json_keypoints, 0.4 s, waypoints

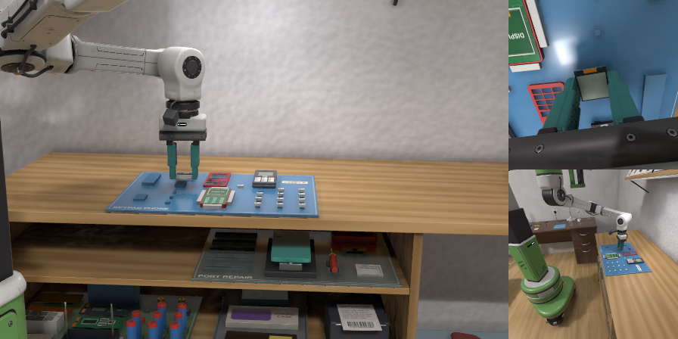R 746 129 37, 0 0 -100, -36 93 0, 35. Base. Camera -453 -466 366, 91 33 -23, 34 -94 1
{"arm": {"points": [746.7, 128.3, 157.0, 756.3, 102.7, 37.0, 736.4, 154.4, 37.1]}, "base": [0.0, 0.0, 0.000]}

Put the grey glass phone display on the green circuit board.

{"arm": {"points": [718.2, 55.4, 163.3, 725.7, 30.4, 43.2, 710.4, 80.7, 43.3]}}
